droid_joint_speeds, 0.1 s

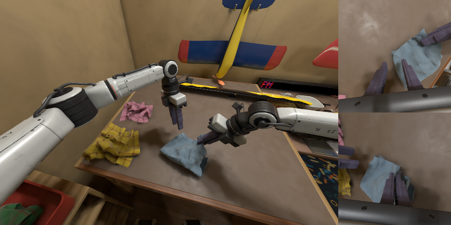R joints 87 62 -103 122 -97 50 84, 417 -144 846, 19 43 -88, -34 -81 -47, 4. L joints 82 3 -80 59 94 -92 -4, 495 -40 876, -21 -18 -96, -83 -49 27, 38. Torso joints 328. Base. Head 0 45. Camera 151 0 1300, 71 0 -71, 0 -100 0

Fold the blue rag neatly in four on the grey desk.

[-0.12, 0.12, -0.01, -0.02, 0.03, -0.24, -0.18, 0.96, -0.14, 0.00, -0.14, -0.08, 0.14, 0.25, 0.40, 0.70, -0.002, 0.000, 0.000, 0.00, 0.00, 0.00]
